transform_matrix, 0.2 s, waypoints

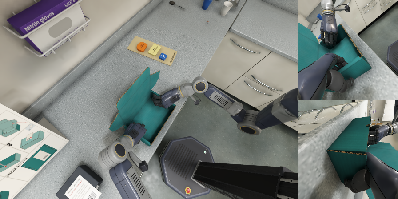R 502 -92 25, 72 -2 -69, 2 100 0, 5, tips 9 34 124, 21 53 125, 4 54 124, -12 57 121, -29 53 109. L 469 129 29, 0 0 -100, 1 100 0, 18, tips 15 -36 124, 21 -69 124, 4 -70 123, -12 -69 121, -27 -72 109. Base. Camera 410 200 694, 18 -37 -91, -83 -55 6
right matrix: -0.691 0.022 0.722 0.502 0.014 1.000 -0.017 -0.092 -0.722 -0.001 -0.692 0.025; gripper: 0.005; thumb: 0.009 0.034 0.124; index: 0.021 0.053 0.125; middle: 0.004 0.054 0.124; ring: -0.012 0.057 0.121; little: -0.029 0.053 0.109
left matrix: -1.000 0.012 0.002 0.469 0.012 1.000 0.004 0.129 -0.002 0.004 -1.000 0.029; gripper: 0.018; thumb: 0.015 -0.036 0.124; index: 0.021 -0.069 0.124; middle: 0.004 -0.070 0.123; ring: -0.012 -0.069 0.121; little: -0.027 -0.072 0.109
base: 0.000 0.000 0.000

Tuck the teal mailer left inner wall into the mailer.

right matrix: -0.684 0.012 0.730 0.502 0.010 1.000 -0.007 -0.090 -0.730 0.003 -0.684 0.021; gripper: 0.000; thumb: 0.013 0.050 0.119; index: 0.021 0.048 0.123; middle: 0.004 0.052 0.124; little: -0.027 0.051 0.108
left matrix: -0.995 0.017 0.098 0.473 0.017 1.000 -0.002 0.126 -0.098 0.000 -0.995 0.031; gripper: 0.001; thumb: 0.015 -0.043 0.121; index: 0.021 -0.065 0.124; middle: 0.004 -0.065 0.123; ring: -0.012 -0.067 0.121; little: -0.027 -0.070 0.109
